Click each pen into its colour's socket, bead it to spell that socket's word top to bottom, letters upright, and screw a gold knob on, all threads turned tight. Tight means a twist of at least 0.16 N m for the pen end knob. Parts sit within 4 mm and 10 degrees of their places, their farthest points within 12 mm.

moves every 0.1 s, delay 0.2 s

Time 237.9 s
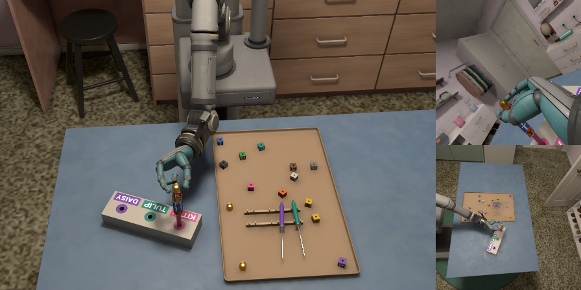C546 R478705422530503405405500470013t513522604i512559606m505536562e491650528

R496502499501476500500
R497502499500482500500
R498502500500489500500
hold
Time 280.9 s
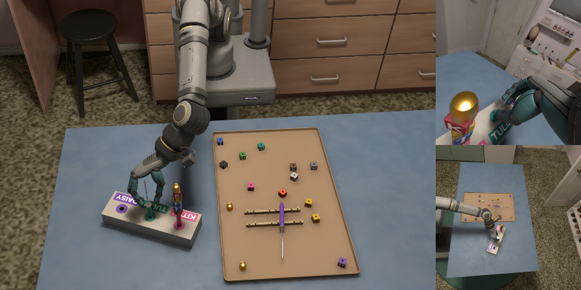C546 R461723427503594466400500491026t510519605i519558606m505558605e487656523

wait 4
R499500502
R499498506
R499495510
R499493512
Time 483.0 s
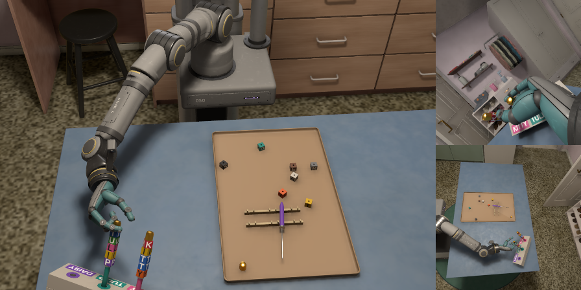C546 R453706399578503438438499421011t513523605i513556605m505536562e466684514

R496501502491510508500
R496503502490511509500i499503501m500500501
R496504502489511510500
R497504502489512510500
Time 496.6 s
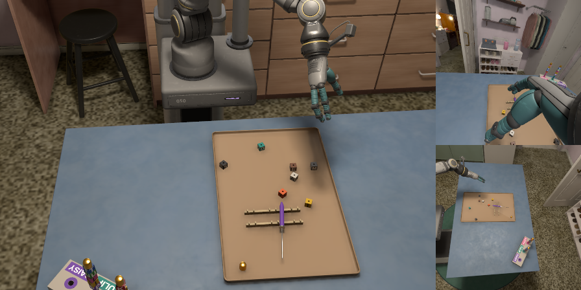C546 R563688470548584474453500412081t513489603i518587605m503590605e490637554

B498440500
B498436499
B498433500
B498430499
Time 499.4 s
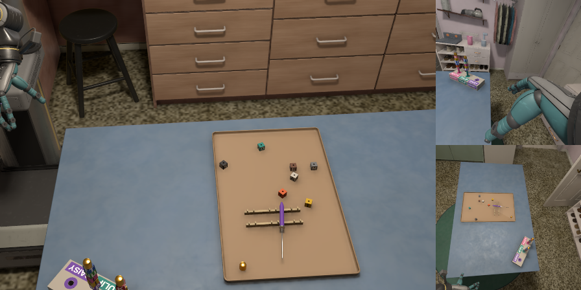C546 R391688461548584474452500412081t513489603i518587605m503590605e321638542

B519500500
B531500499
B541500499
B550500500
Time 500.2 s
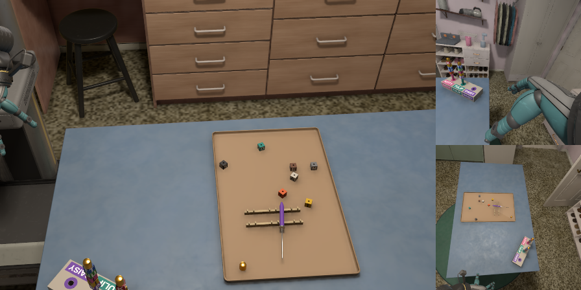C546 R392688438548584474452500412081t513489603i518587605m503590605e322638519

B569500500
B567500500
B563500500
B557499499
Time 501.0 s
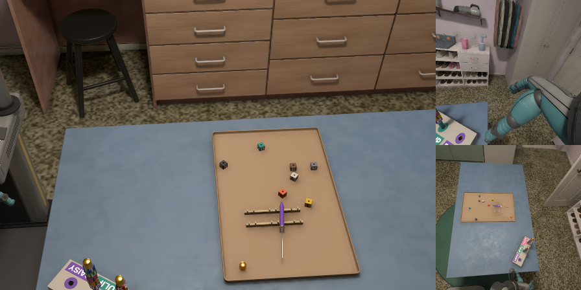C546 R394688382548584474452501412081t513489603i518587605m503590605e326638463

hold
hold
hold
hold
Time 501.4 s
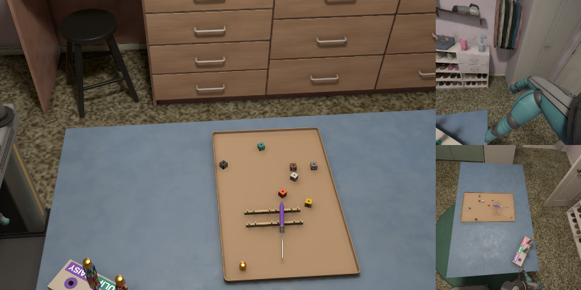C546 R396688375548584474452500412081t513489603i518587605m503590605e327638458

hold
R509509501
R516517504
R526530506
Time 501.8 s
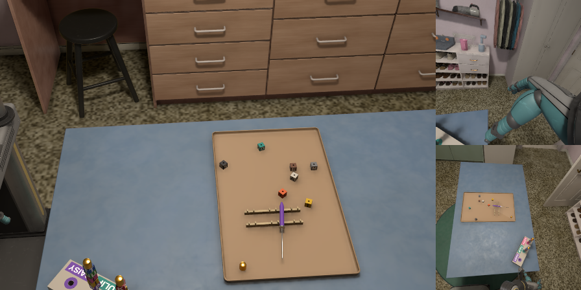C546 R396688376548584474452500412081t513489603i518587605m503590605e327638458

R533540508
R540548510500499500500
R544552511
R546554512
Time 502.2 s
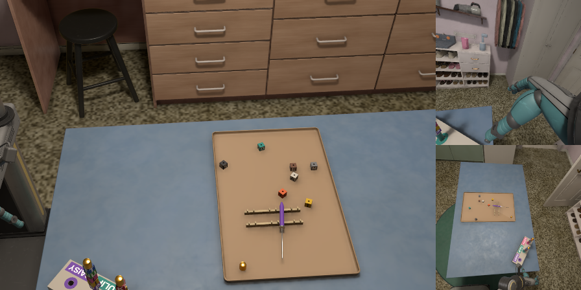C546 R402695378548584474452500412081t513489603i518587605m503590605e331640455

R545554511500499500500
R543552508
R539550504
R535546499
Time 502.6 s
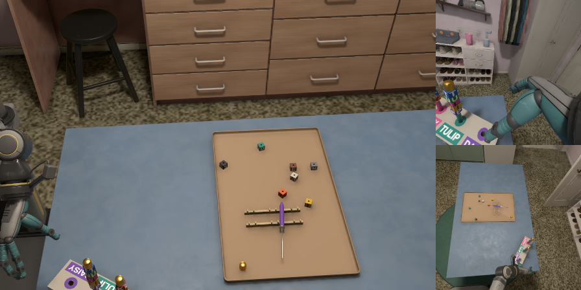C546 R415711382548584474453500412081t513489603i518587605m503590605e341647449

R531543496
R525537493
R520530493
R514520494
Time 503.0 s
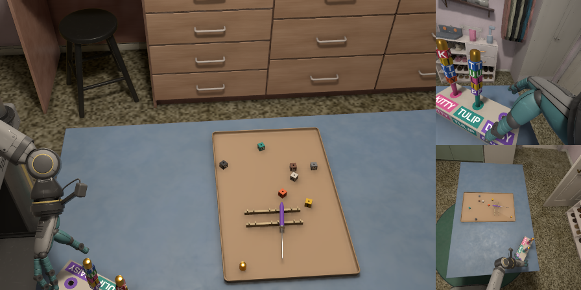C546 R427727383548584474453500412081t513489603i518587605m503590605e353660444

hold
hold
hold
hold
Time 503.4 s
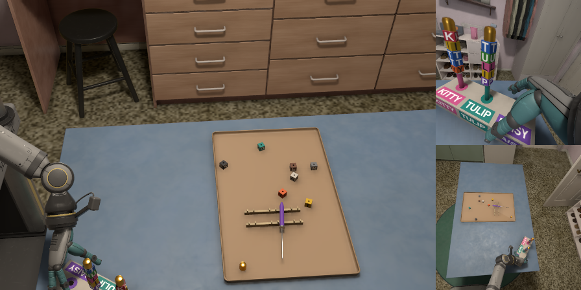C546 R431733382548584474453500412081t513489603i518587605m503590605e356664443

hold
hold
R504502498
R506502498
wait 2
R504501498
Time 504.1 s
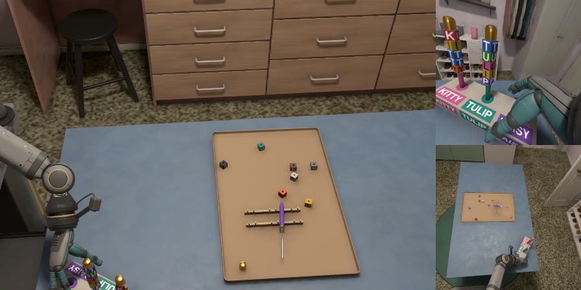C546 R431733382548584474453500412081t513489603i518587605m503590605e356665443

hold
hold
R506506497
R508511495
R511516493
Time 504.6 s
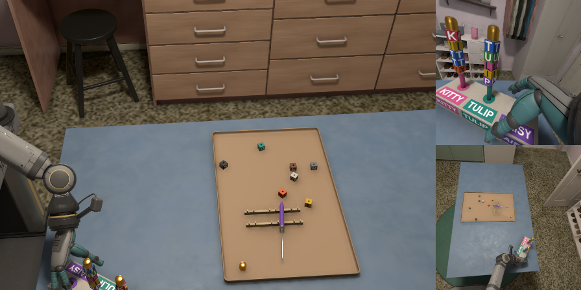C546 R432733382548584474453500412081t513489603i518587605m503590605e357665443

R512518492
R513518493
R512517494
R509512495
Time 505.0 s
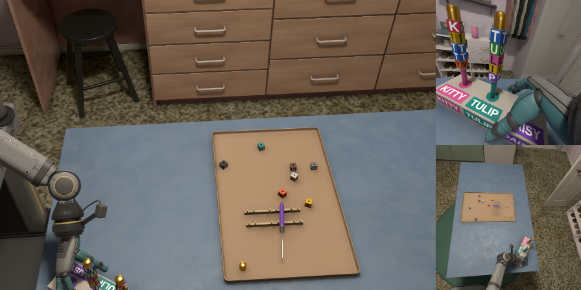C546 R434738380548584474453500412081t513489603i518587605m503590605e359669442

hold
hold
Rt500507501i499499500m500497500
Rt500509501m500495500
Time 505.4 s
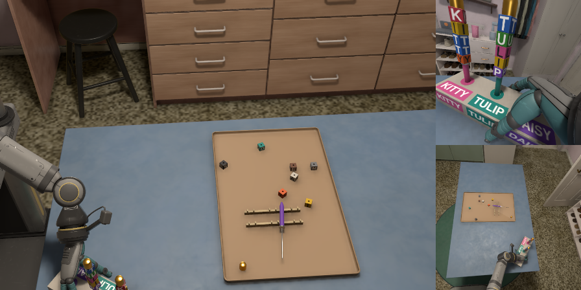C546 R435740379548584474453499412081t513489603i518589604m503590605e361673441

Rt500508501m500495500
Ri500499500m500495500
Rt499500500m500495500
Rt500499500m500495500
Rt500501500m500499500
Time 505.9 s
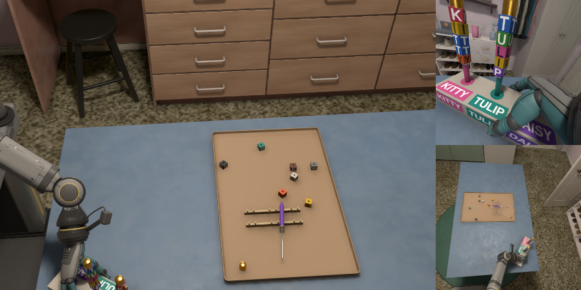C546 R435740379548584474453499412076t513497604i518588605m504583605e361673441

Rt500515501i500492502m500496500
Rt501529500i499484503m500492500
Rt501537497i499477504m500488500
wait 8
R508504507501498500500
R512504515
R516503525501497500500
R519503533501496500500m500486499
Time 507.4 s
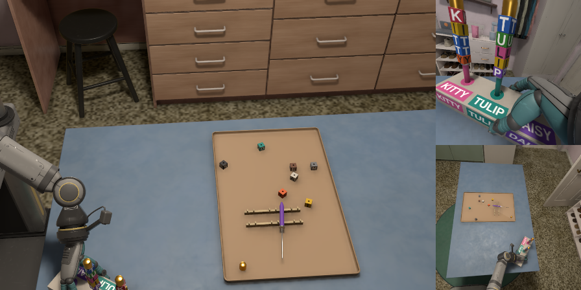C546 R435740379548584474453499412071t513500605i518585606m503581605e361673441

R520503535500496500500
R519503535500496500500
R519503535501496500500
R519503536501495500500
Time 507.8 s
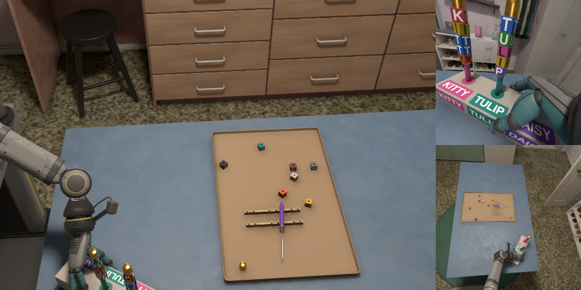C546 R439740387549584475455500411071t514501605i518587605m503582605e362672444

R519503536501495500500
R519503536
R520503536501496499500
R520503536501496499500
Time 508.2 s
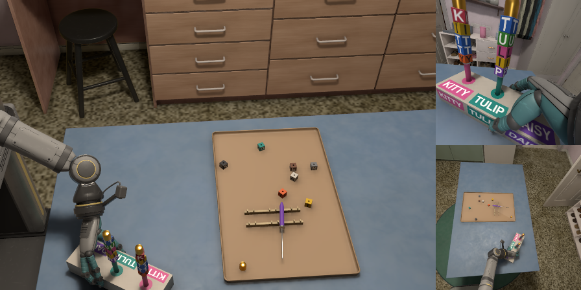C546 R443740397549584477458499409071t514501605i518587605m503582605e364671447

R519503535501495500500
R519503536501495500500
R519503536501495500500t499533497m501486500
R520503536501495500500
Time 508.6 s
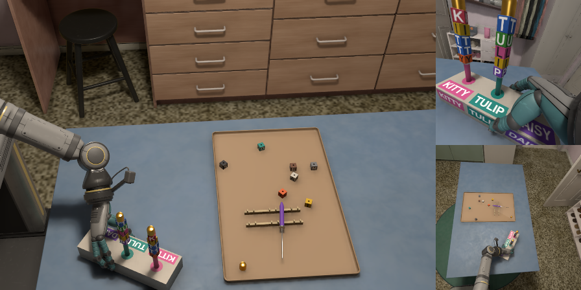C546 R447740407550584478461500408071t514501605i518587605m503582605e366671451

R520503536
R520503536501496500500
R519503536501496500500
R519503536501495500500e499487514
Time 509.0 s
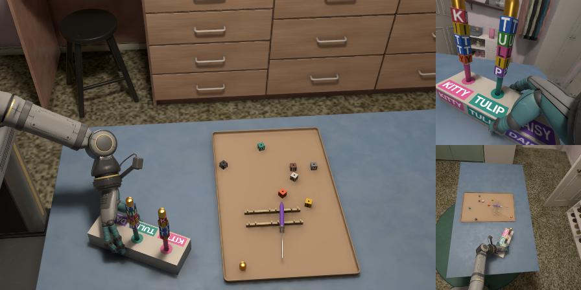C546 R451740417551584480465500406071t513501605i518587605m503582605e368672454

R519503534
R517503530500496500500
R513503522
hold
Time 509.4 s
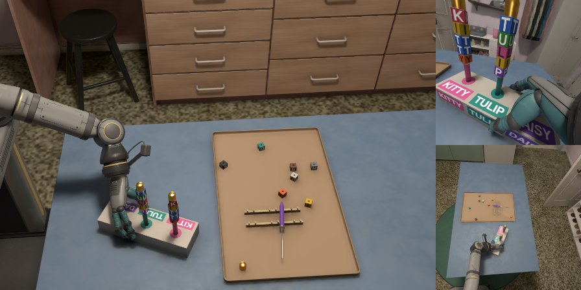C546 R455740427551584482468500405071t513501605i518587605m503582605e370673459

hold
R507503505
hold
hold
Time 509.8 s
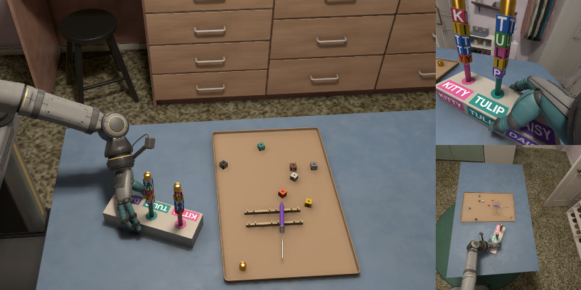C546 R457740431552584483469499405071t513501605i518587605m504582605e371674461

hold
R505503501t499517500i499489503m500493500
R504503499t500501500i500501500m500500501
Rt500499500m500501500
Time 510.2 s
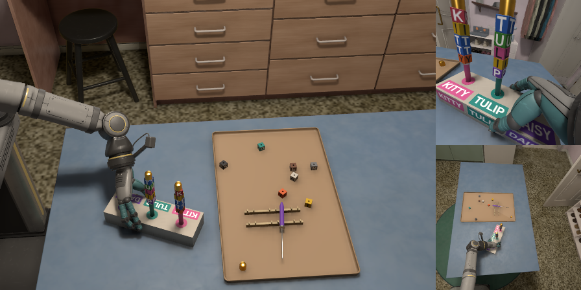C546 R457740432552584483469500405071t513501605i518587605m503582605e371674461

Rt500499500i500501500m500502500
Rt499499500m500502500
R503500499t500498500m500503500
R499493500t499492499m500505500
R494485502t499491498
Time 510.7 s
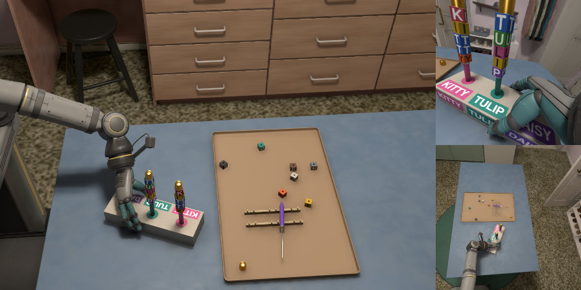C546 R457741432552584483470500405077t513497604i518589604m503585606e371674461

R487475504i500501500
R483468506t500498500
R479461507
R476456508
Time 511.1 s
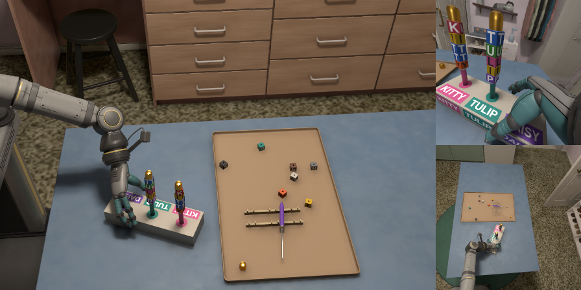C546 R453734433552584483470500405081t512488603i518589604m503589606e367667461

R473449508
R471443509
R470439510
R470437511
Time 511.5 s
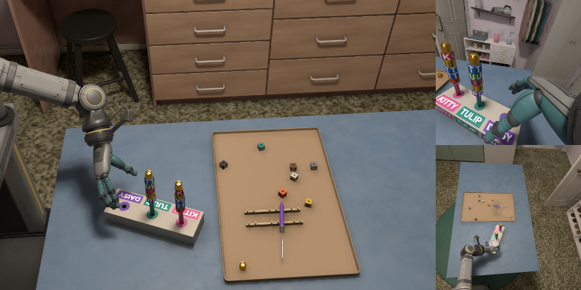C546 R445721436552584483470500405081t513489603i518589604m503589606e360657461

R470438510
R472442509
R478452508
R484463506
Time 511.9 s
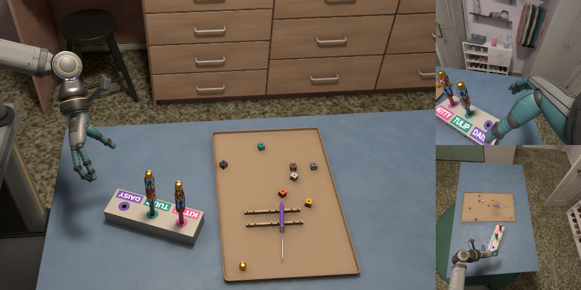C546 R435700439552584483470500405081t513489603i518589604m503589606e347645464

R491478503
hold
R501497500
hold
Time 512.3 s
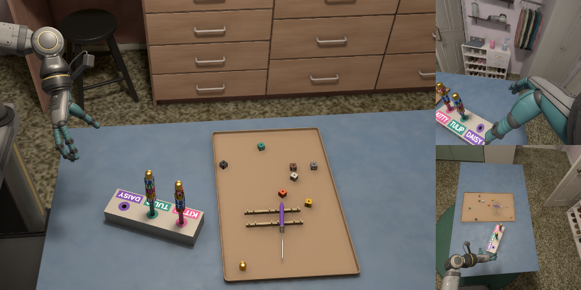C546 R428689441552584483470500405081t513489603i518589604m503589606e338639468

hold
hold
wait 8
B494500500
B485500500
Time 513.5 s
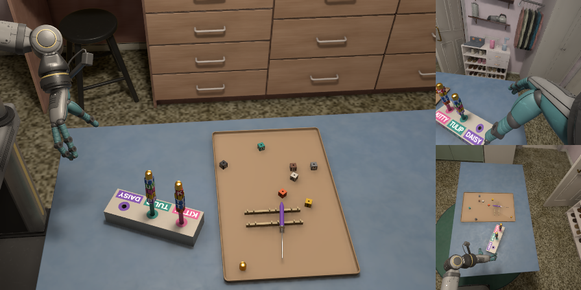C546 R428688441552584483470500405081t513489603i518589604m503589606e338639468

B473500500
B462501500
B452501501
B444501501
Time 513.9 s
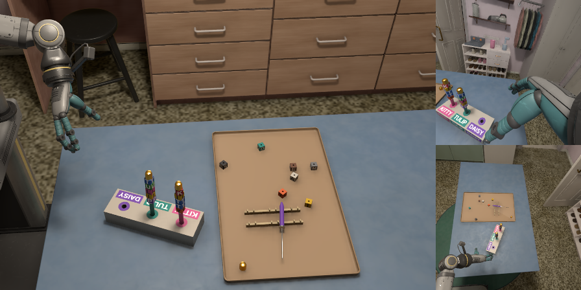C546 R428689449552584483470500405081t513489603i518589604m503589606e337639473

B438500501
B434499501
B431499501
B429500502
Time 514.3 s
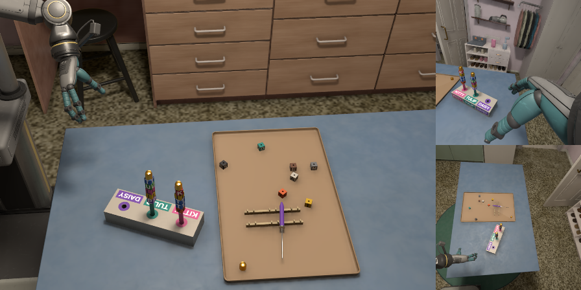C546 R427688472552584483470500405081t513489603i518589604m503589606e334638496

R502502499 B430500502
B434500501
B439500501
B446500501
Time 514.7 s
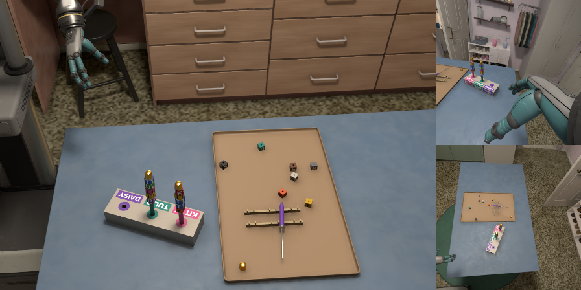C546 R424688505552584484471500404081t513489603i518589604m503589606e331638532

B454500501
B464500500
B475500500
B487500500
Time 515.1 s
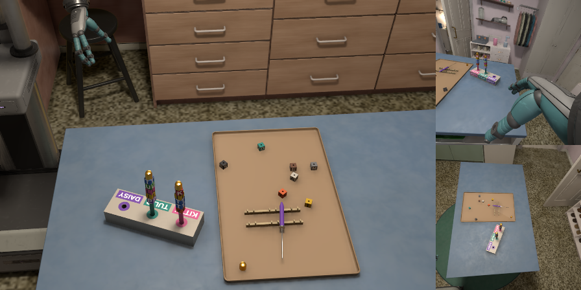C546 R422688524552584484471500404081t513489603i518589604m503589606e329638548

B496501500
B500506500
B501512501
B501519501
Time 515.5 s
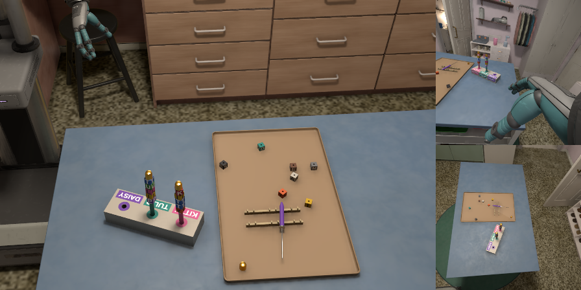C546 R422688528552584484471500404081t513489603i518589604m503589606e329638555

B501525500
B501531499
B501536500
B500542500
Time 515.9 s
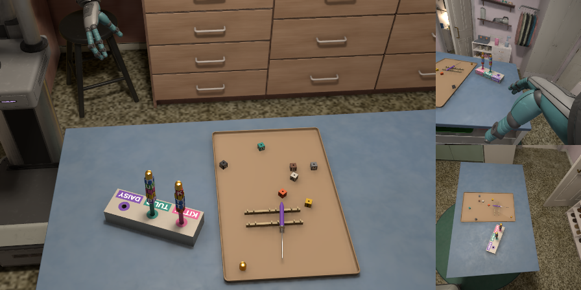C546 R431688529552584484471500404081t513489603i518589604m503589606e336638555

B500548500
B501553500
B502557500
B502561500
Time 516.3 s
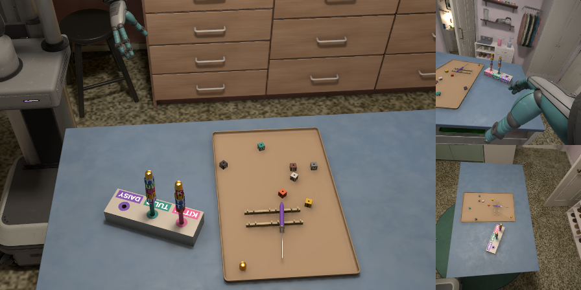C546 R449688530552584484471500404081t513489603i518589604m503589606e353638556

B501566500
B501569500
B501572500
B502573500
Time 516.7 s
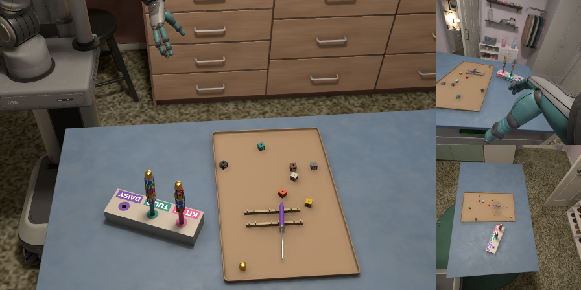C546 R475688531552584484471500404081t513489603i518589604m503589606e378638558

B502575500
B503577498
B504578498
B502581504
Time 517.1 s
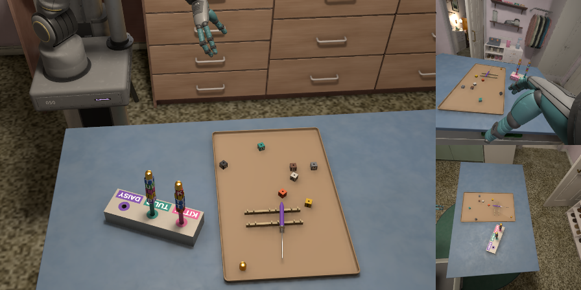C546 R503687532552584484470500405081t513489603i518589604m503589606e409638560

B501579502
B502575500
B502572499
B502570499
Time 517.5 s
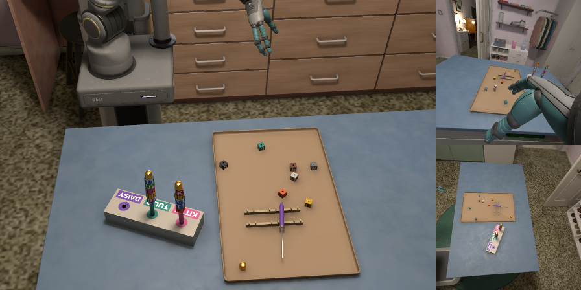C546 R538688535552584484471500404081t513489603i518589604m503589606e441638561

B502568499
B502565500
B501561500
B501557500
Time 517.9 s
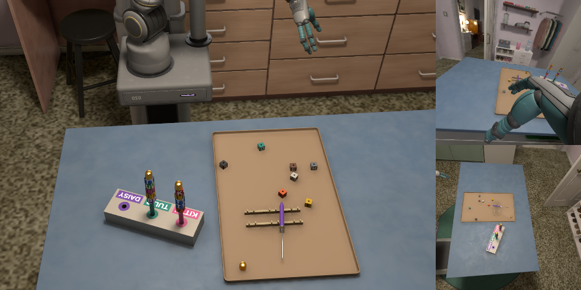C546 R571688537552584484471500404081t513489603i518589604m503589606e477638563

B502554500
B503550500
B501543500
B500537500
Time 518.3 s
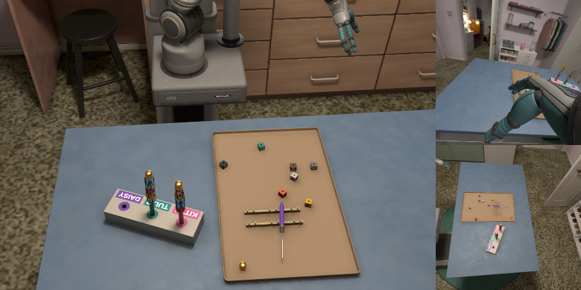C546 R592689537552584484471500404081t513489603i518589604m503589606e494638566

B500531500
B500526500
B500519500
B500513500
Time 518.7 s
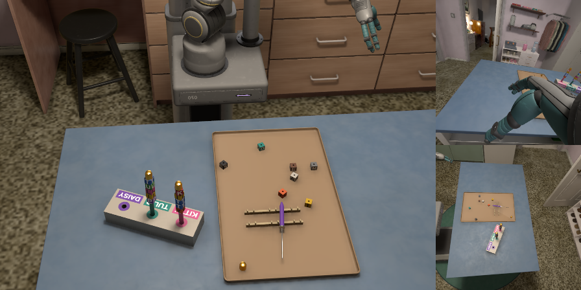C546 R607688539552584484471500404081t513489603i518589604m503589606e509637567

hold
hold
hold
hold
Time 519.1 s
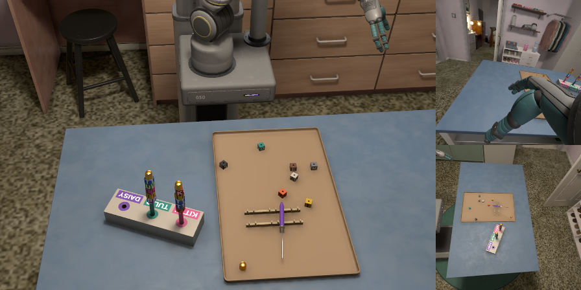C546 R611688540552584484471500404081t513489603i518589604m503589606e515637567

hold
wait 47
Ri499500500m500497500
Ri498500500m500482497
Ri496500500m500459484
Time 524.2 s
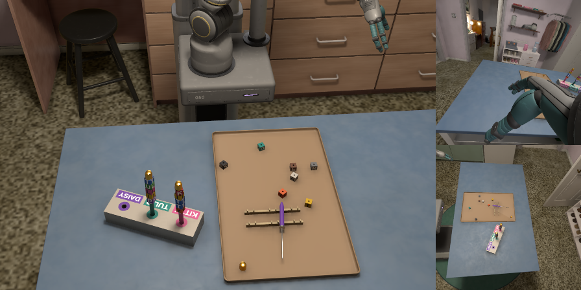C546 R611688539552584484471500404081t513489603i518589604m503589606e515637567

Ri496500500m501454465
Rm502469462
hold
hold
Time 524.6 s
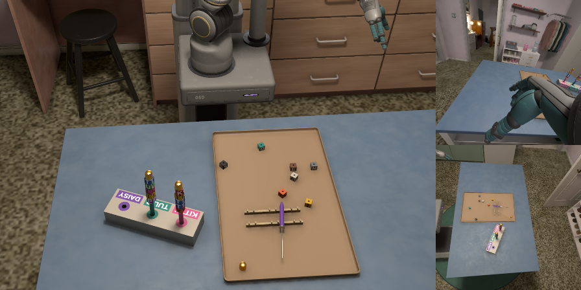C546 R611688539552584484471500404064t513489603i514589604m504542580e515637567

Rm500500496
hold
Rm500500499
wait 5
R490501494500503500500t500510501i500490501
R481501487499506499500t500516501i500484501
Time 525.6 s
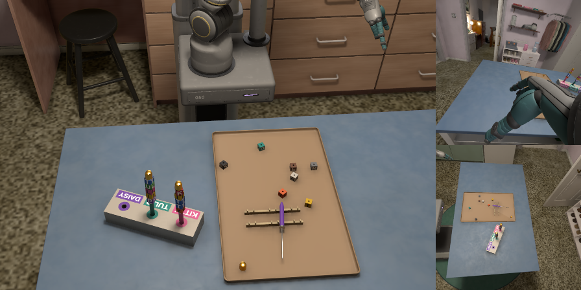C546 R611688539552584484471500404061t513489603i513589604m505537562e515637567

R467502477499512498500t500515501i500485501
R456503470498516498500t500512500i500487500
R448503464498519498500t500513500i500487500
R442503460498520498500t500502500i500498500
